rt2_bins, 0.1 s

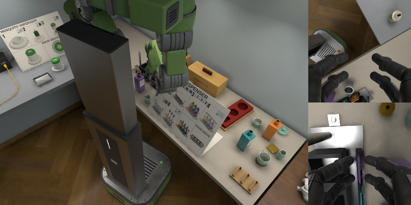R 340 79 54, -1 1 -100, -96 27 1, 17, tips 18 -17 147, 18 16 146, -18 16 146, -18 -17 147. L 175 484 243, 0 0 -100, 75 67 0, 39, tips 18 28 147, 18 -28 147, -18 -28 147, -18 27 147. Base. Camera -528 -538 1039, 54 38 -75, 57 -82 -1

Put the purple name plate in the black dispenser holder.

0 128 128 141 128 128 128 166 128 124 128 128 132 128 128 133 128 128 124 128 128 128 128 128 128 128 174 128 128 128 128 128 128 128 128 128 128 128 128 128 128 128
